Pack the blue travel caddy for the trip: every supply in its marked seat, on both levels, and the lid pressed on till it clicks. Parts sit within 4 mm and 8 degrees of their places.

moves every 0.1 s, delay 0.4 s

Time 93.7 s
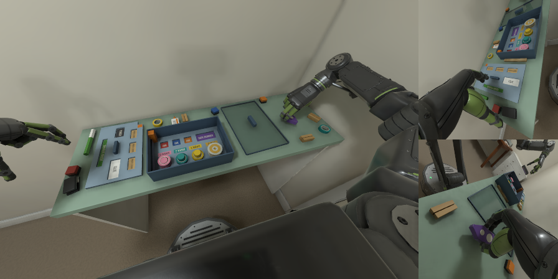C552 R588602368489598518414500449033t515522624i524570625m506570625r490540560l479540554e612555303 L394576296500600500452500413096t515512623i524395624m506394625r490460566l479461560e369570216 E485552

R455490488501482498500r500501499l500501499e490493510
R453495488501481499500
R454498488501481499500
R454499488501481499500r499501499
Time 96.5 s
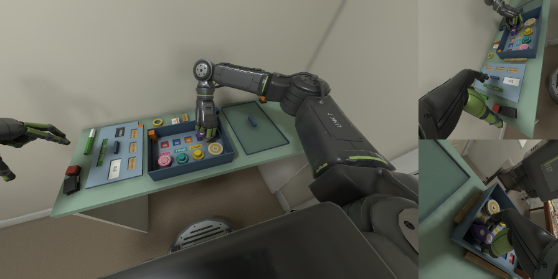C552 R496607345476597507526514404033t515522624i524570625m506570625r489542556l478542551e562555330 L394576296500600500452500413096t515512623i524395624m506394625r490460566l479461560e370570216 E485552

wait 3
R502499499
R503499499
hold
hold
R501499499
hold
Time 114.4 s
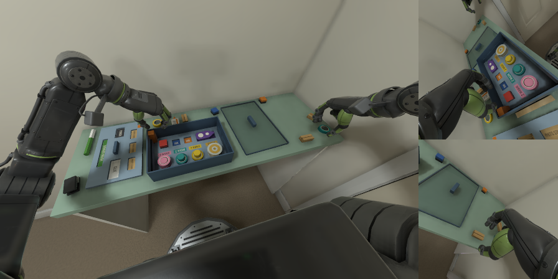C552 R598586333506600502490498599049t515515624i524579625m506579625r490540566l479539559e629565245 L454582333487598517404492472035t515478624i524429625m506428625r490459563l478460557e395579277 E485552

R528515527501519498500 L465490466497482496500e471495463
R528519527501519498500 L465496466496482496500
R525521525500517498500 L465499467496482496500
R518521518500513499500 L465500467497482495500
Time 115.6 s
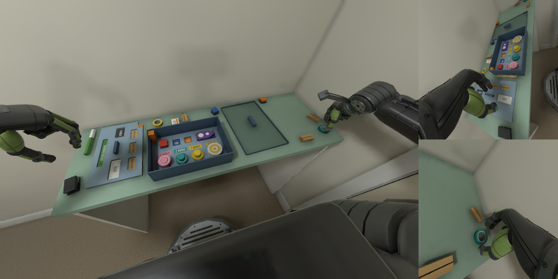C552 R625605356511599498549497587049t515515624i524579625m506579625r490540566l479539559e630557262 L415566294498600501445500416035t515478624i524429625m506428625r490460566l478461559e368564229 E485552

hold
hold
L499500500
hold
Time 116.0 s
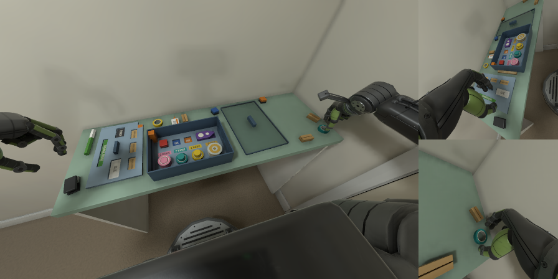C552 R625605356511599498548496587049t515515624i524579625m506579625r490540566l479539559e630557262 L411566290500600500451500413035t515478624i524429625m506428625r490460566l478461559e367558216 E485552

L499500500
hold
R499499501
hold
R499500500
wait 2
R503506502
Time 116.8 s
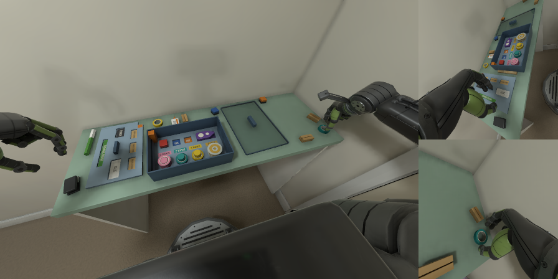C552 R625605356511599498548496587049t515515624i524579625m506579625r490540566l479539559e630557262 L411566290499600500451499413035t515478624i524429625m506428625r490460566l478461559e367559216 E485552

R507513503
R506517502
R502516501t500505500i500495500m500495500
R499511500
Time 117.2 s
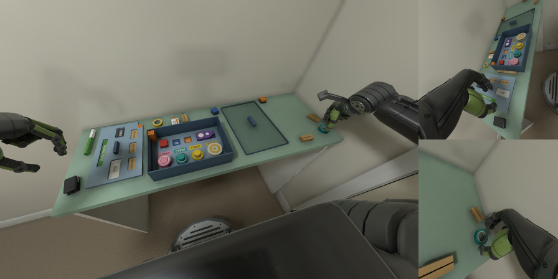C552 R625605356511599498548496587049t515515624i524579625m506579625r490540566l479539559e630557262 L411566290499600500451499413035t515478624i524429625m506428625r490460566l478461559e367559216 E485552

R499505500t500505500i500495500m500495500
Rt500504500i500495500m500495500
R500501500t500499500i500495500m501500500
Rt501500500i500499500m500499500
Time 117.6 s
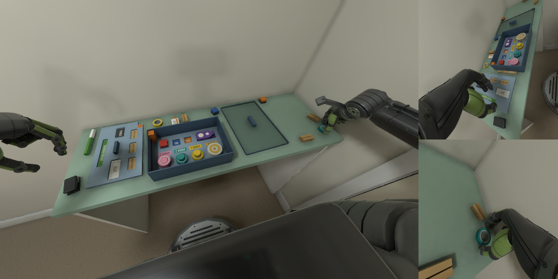C552 R627612357511599498548497587047t515516624i524578625m506578625r490540566l479539559e630557263 L411566290499600500451499413035t515478624i524429625m506428625r490460566l478461559e367559216 E485552

Rt501506500i500499500m500497499
Rt502512498i499496499m500494498r500500497l500500498
R500500500t502515498i499494499m500493498
R500499500r500500497l501500497
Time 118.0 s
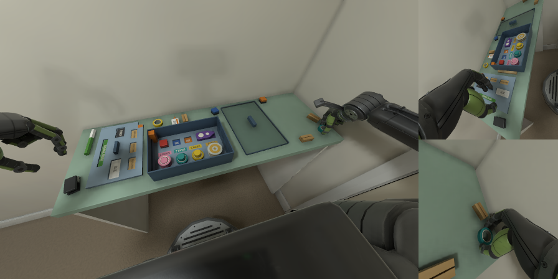C552 R627613357511599498548496587039t514519624i524573626m506573626r490540566l479539559e630557263 L411566290500600500451499413035t515478624i524429625m506428625r490460566l478461559e367559216 E485552

Rt501515497i499493498m500492498r500500497
R500496501l501501498
R500487500r500500497l500500498
R500476500l500500498
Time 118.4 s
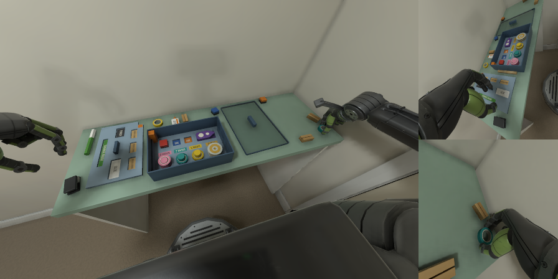C552 R627613357511599498548497587038t515520624i524572625m506573625r490540564l479539558e630557263 L411566290500600500451499413035t515478624i524429625m506428625r490460566l478461559e367559216 E485552

R499462500r500501497l500500498e500503499
R498450500e499504504
R496444500i500493499r500501498l500501498
R491445498500498500500
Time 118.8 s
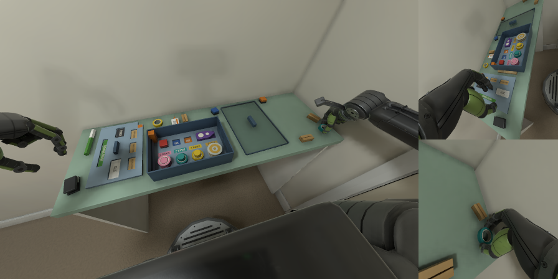C552 R627611357511599498549496587037t515520624i523572625m507573625r490540561l479540555e630557262 L411566290499600500451499413035t515478624i524429625m506428625r490460566l478461559e367559216 E485552

R479452495499494500500r500501498
R466459491499490499500
R455472488500487499500r500501499l500501499
R448481487500485500500
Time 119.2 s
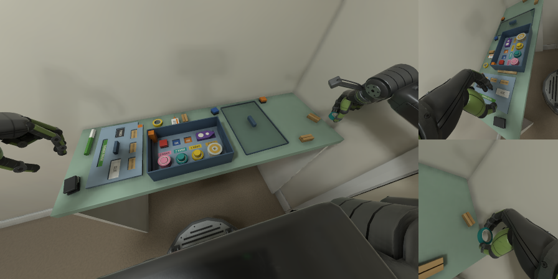C552 R626592357510599499548496587037t515520624i524572625m507573625r490541558l478540553e630557263 L411566290499600500451499413035t515478624i524429625m506428625r490460566l478461559e367559216 E485552

R446491486499484501500
R444496486499484501500
R444499486499484500500
R445500486500484500500
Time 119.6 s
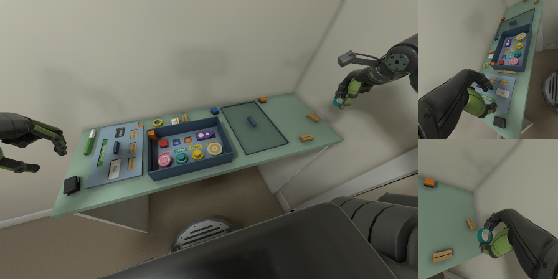C552 R613574353512599500536496593037t515520624i524572625m507573625r490542556l478541551e629555266 L411566290499600500451499413035t515478624i524429625m506428625r490460566l478461559e367559216 E485552

R444501485500483501500
R445501485499484501500
R444500486499483501500
R444499486499484501500
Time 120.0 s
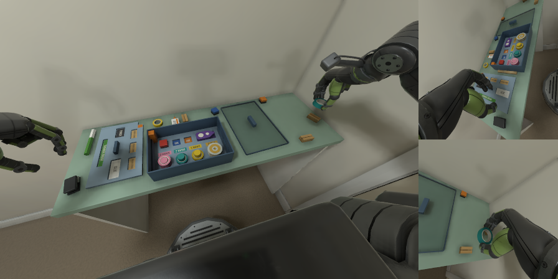C552 R591572347512599502513496599037t515520624i524572625m507573625r490542556l478542551e629553270 L411566290499600500451499413035t515478624i524429625m506428625r490460566l478461559e367559216 E485552

R445500486500484501500e487483528
R445500486500484500500e484479530 Le501501500
R445500485500484501500
R445500485499483501500
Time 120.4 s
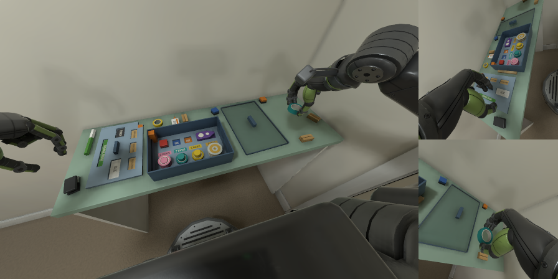C552 R567572341511599505489496599037t515520624i524572625m507573625r490542556l478542551e627549278 L411566290499600500451499413035t515478624i524429625m506428625r490460566l478461559e367559216 E485552

R446500486499483501500
R445499486500484500500
R445500485500484500500e464478535
R445500485500484501500e461478531
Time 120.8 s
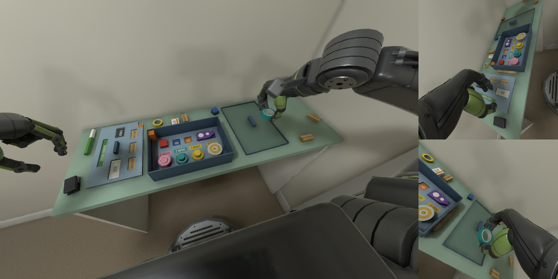C552 R546572335510599507469496595037t515520624i524572625m507573625r490542556l478542551e620541291 L411566290499600500451499413035t515478624i524429625m506428625r490460566l478461559e367559216 E485552

R446500485500484501500
R447500486500484501500
R447505486500484501500
R449510486500484501500
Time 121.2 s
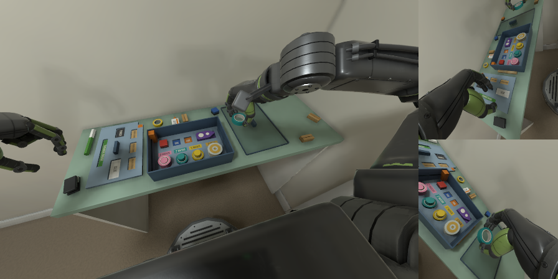C552 R519572328508599509444497583037t515520624i524572625m507573625r490542556l478542551e606532306 L411566290499600500451499413035t515478624i524429625m506428625r490460566l478461559e367559216 E485552

R455519487500486501500e458503519
R461526489500488501500e463509517
R472530492500491501500e472515514
R481532495500494501500e479518511
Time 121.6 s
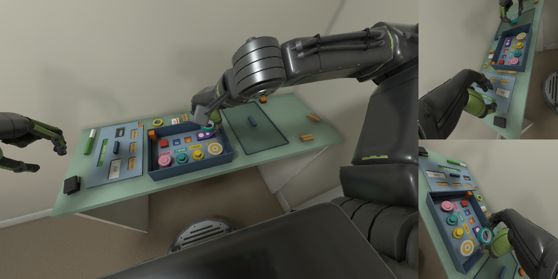C552 R499572323506599510428497569037t515520624i524572625m507573625r490542556l478542551e587526319 L411566290499600500451499413035t515478624i524429625m506428625r490460566l478461559e367559216 E485552

R489534497500496501500e486521509
R493534498500497501500e488522507
R497529498
R499523499
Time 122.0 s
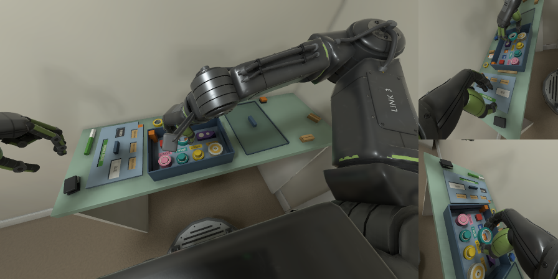C552 R479583317503599511415497553037t515520624i524572625m507573625r490542556l478542551e570529326 L411566290500600500451499413035t515478624i524429625m506428625r490460566l478461559e368559216 E485552

R500513499
R501506500
R502502500
hold
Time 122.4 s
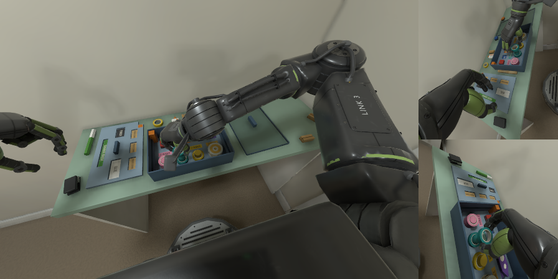C552 R475598316502599511413497549037t515520624i524572625m507573625r490542556l478542551e565538329 L411566290500600500451499413035t515478624i524429625m506428625r490460566l478461559e368559216 E485552

hold
hold
hold
hold
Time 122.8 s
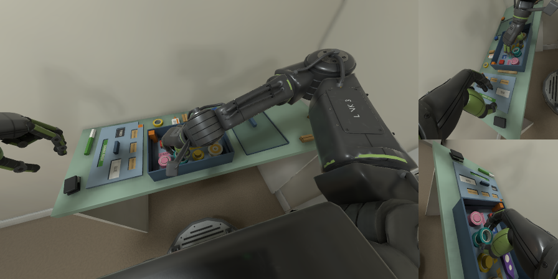C552 R475602316502599511413497549037t515520624i524572625m507573625r490542556l478542551e564541330 L411566290500600500451499413035t515478624i524429625m506428625r490460566l478461559e368559216 E485552

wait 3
R502499499
hold
R502499499
hold
hold
R501502500
R502505501
R502506501i498493499m500493499r499501500
R501504501
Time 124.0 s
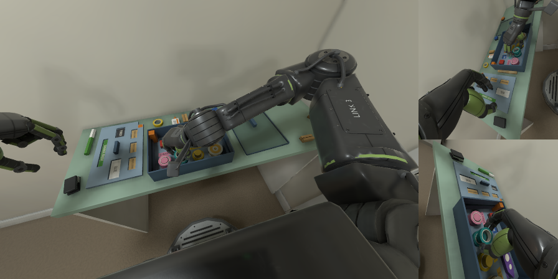C552 R475602316502599511413497549037t515520624i524572625m507573625r490542556l478542551e565541330 L411566290500600500451499413035t515478624i524429625m506428625r490460566l478461559e368559216 E485552

R501503500
R501502499
R501502499
hold
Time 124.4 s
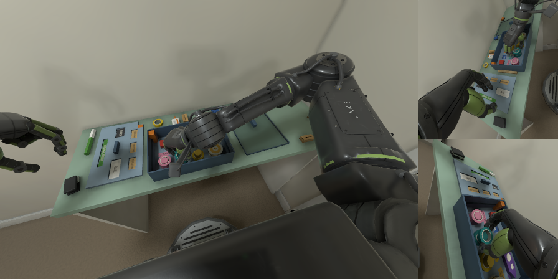C552 R475604317502599511413497549037t515520624i524572625m507573626r490543556l478542551e565542330 L411566290500600500451499413035t515478624i524429625m506428625r490460566l478461559e368559216 E485552

hold
hold
hold
hold
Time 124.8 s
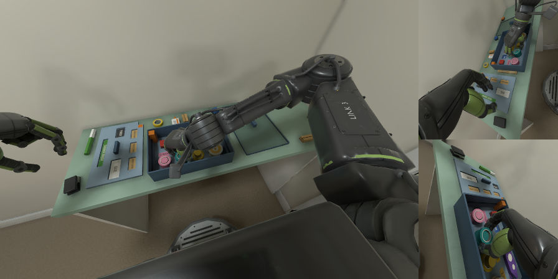C552 R475605317502599511413497549037t515520624i523572625m507573626r489543556l478542551e565543330 L411566290500600500451499413035t515478624i524429625m506428625r490460566l478461559e368559216 E485552

hold
R501502499
R501505499t500511498i500494499m500494498
R501505500t500504500i500498500m500498500
Rt500499500i500501500m500501500
Rt500497500i499503500m500503500
R501497500t500496500i500505500m500505500
R501488500i500504500
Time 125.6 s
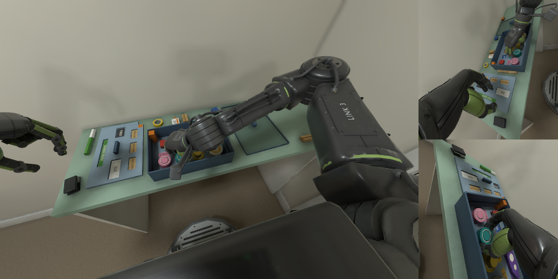C552 R475607316502599511413497549037t515520624i524572625m507573626r489543556l478542551e565544330 L411566290500600500451499413035t515478624i524429625m506428625r490460566l478461559e368559216 E485552

R503478501m500504500r500499502l500499502e504482497
R509470506501498499500m500501500r501497504l500499503
R516467513502496498500t500505500i500495500m499494499r501497510l501497508
R527475524502494498500t501506500i500498500m499496499r500499507l501498507
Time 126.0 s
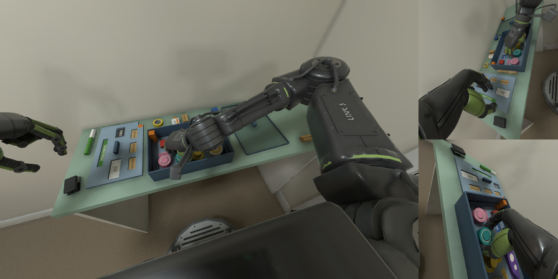C552 R475606317502599511413497549045t515517624i523576625m507577626r489543556l478542551e565545330 L411566290500600500451499413035t515478624i524429625m506428625r490460566l478461559e368559216 E485552

R536487532503492497500t500505500i500496500m500495500r500500505
R540494536504491497500t500505499m500498499
R540497536504491497500t500499500i500499500m501500500
R540499536504492497500t500505499i500497499m500498499e538504479
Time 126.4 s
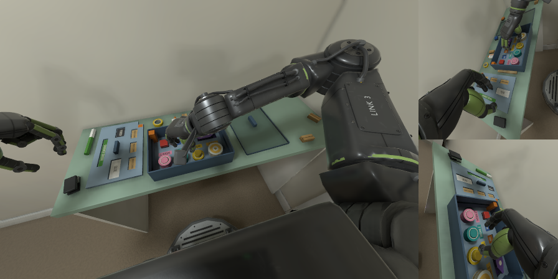C552 R480594321503599513411497545043t515517624i523575625m506576626r490540563l478539556e571536328 L411566290500600500451499413035t515478624i524429625m506428625r490460566l478461559e368559216 E485552

R541499536504491497500t500499500i500499500m500500501e535504478
R540499536505491497500
R540500536505491497500
R541500536505491497500
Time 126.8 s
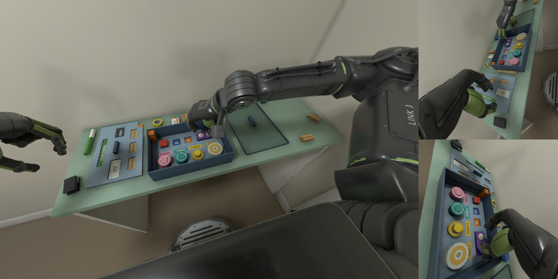C552 R496592336505598518406499534037t515522624i523573625m507573625r490540566l478539559e590537320 L411566290500600500451499413035t515478624i524429625m506428625r490460566l478461559e367559216 E485552

R540499536505491497500
R540500536505491498500
R540500536505491498500
R540500536505491498500e506503494
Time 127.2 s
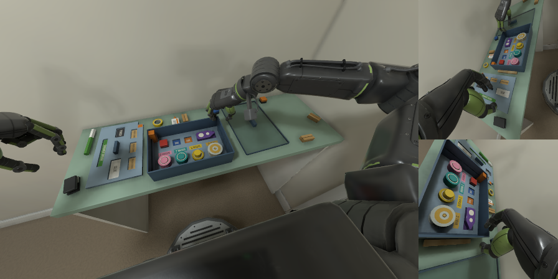C552 R513592352506596526402501521036t515522624i523572625m506573626r490540566l478539559e603539311 L411566290500600500451499413035t515478624i524429625m506428625r490460566l478461559e367559216 E485552

R539499536505491498500
R540499536505491498500
R540500535505491498500
R540500536506491498500
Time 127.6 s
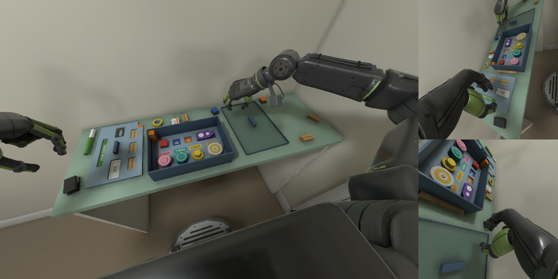C552 R530592368505594533400502508036t515521624i523572625m506573626r490540566l478539559e609544306 L411566290500600500451499413035t515478624i524429625m506428625r490460566l478461559e367559216 E485552

R539501536506491499500
R540504536505492499500
R539508535505492499500e482506518
R536514532505492499500e478507520
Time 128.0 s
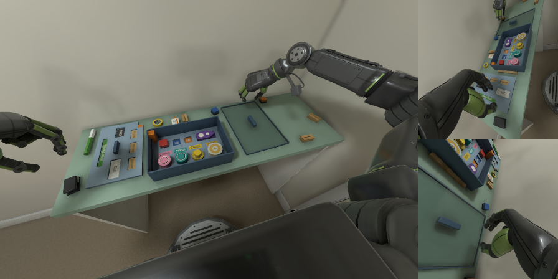C552 R545592382502592539400503497036t515521624i523572625m506573626r490540566l478539559e610546306 L411566290500600500451499413035t515478624i524429625m506428625r490460566l478461559e367559216 E485552

R531519527505494499500e476509520
R521521518503496500500
R511519509502498500500
R504513503
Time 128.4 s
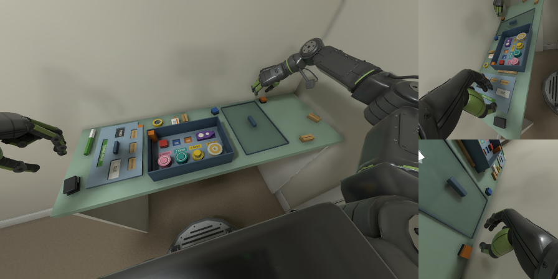C552 R562594398497589546401505485036t515521624i523572625m506573626r490540566l478539559e604549311 L411566290500600500451499413035t515478624i524429625m506428625r490460566l478461559e367559216 E485552

R502506500
R501501500
hold
hold
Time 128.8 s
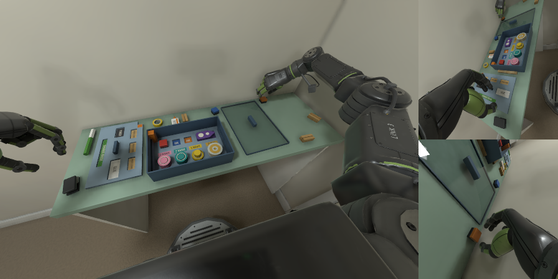C552 R571603407494587550403505478036t515521624i523572625m506573626r490540566l478539559e595553318 L411566290500600499451499413035t515478624i524429625m506428625r490460566l478461559e367559216 E485552

hold
hold
hold
hold
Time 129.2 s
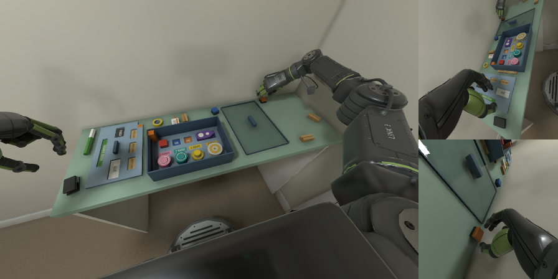C552 R571604407494586550403506478036t515521624i523572625m506573626r490540566l478539559e595554318 L411566290500600499451499413035t515478624i524429625m506428625r490460566l478461559e367559216 E485552

R500498498
hold
R500498499
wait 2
R499504499
R499509498500501500500
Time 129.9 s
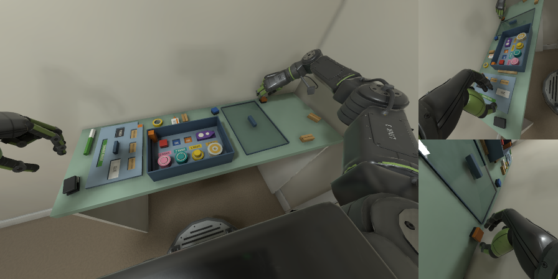C552 R571604407494586550402506479036t515521624i523572625m506573626r490540566l478539559e595554318 L411566290500600499451499413035t515478624i524429625m506428625r490460566l478461559e367559216 E485552

R500511498
R501510499500501500500t500504501i500495500m500494500
R500506499
R500503499t500504500i500495500m500494499
R500501499t500506500i500495500m500494500
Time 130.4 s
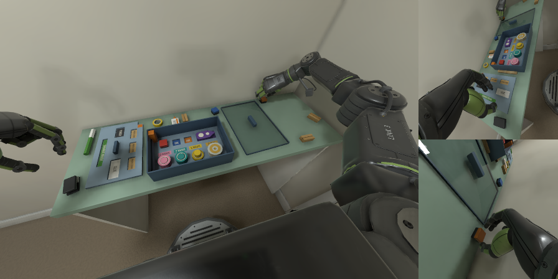C552 R571607407495587550402506479036t515521624i523572625m506573626r490540566l478539559e595555318 L411566290500600499451499413035t515478624i524429625m506428625r490460566l478461559e367559216 E485552

R500500499t500502500i500499500m500499500
Rt501508498i500497499m500497499r500500499
Rt502515496i499495498m500494497r500500497l501500498
R500498499t502519494i499492497m499492496
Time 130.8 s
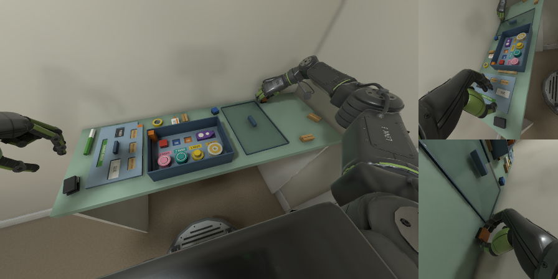C552 R571610407495587550402506480028t515524625i524568626m506567626r490540566l478539559e595557318 L411566290500600499451499413035t515478624i524429625m506428625r490460566l478461559e367559216 E485552

R500489499i499492498r500500497l501501497
R500476499i499491498m499491497r500500497l501500497
R496462496m500491497
R490455492t501517496r500500497l500500498e511479492
R477462482e518480486 Le500497498
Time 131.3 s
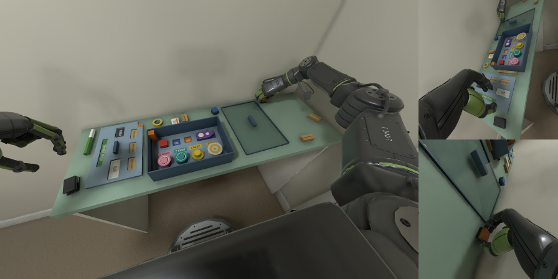C552 R571609407495587550402506480025t515527624i523567625m506567625r490540563l479539558e595557318 L411566290500600499451499413035t515478624i524429625m506428625r490460566l478461559e367559216 E485552

R464474473r500501497l500500498
R457487467
R454491467501499500500l500501498
R454497466r499501498
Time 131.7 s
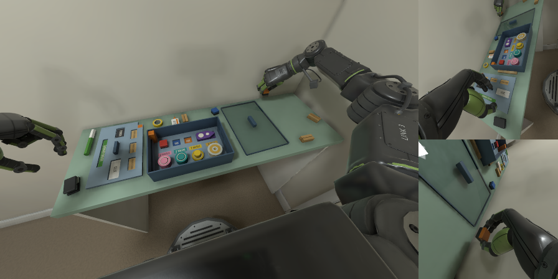C552 R568595404495586550402506480025t515527624i523567625m506567625r490540560l479539555e598552316 L411567290499600499451499413035t515478624i524429625m506428625r490460566l478461559e367559215 E485552

R454498466e506493493
R454498465
R454498465r500502499l500501499
R455499466
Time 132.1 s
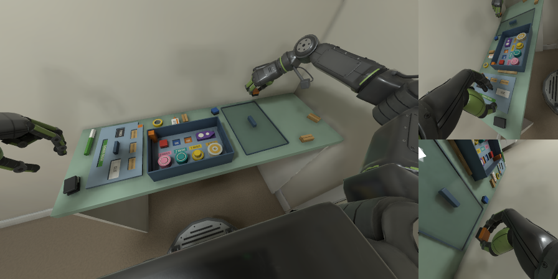C552 R550589391495586550402507480025t515526624i523567625m506567625r491541558l479540552e606547309 L411566290500600499451499413035t515478624i524429625m506428625r490460566l478461559e367559215 E485552

R455500466500499501500
R455499466e489491509
R454499466e485488512
R455499466e482490514
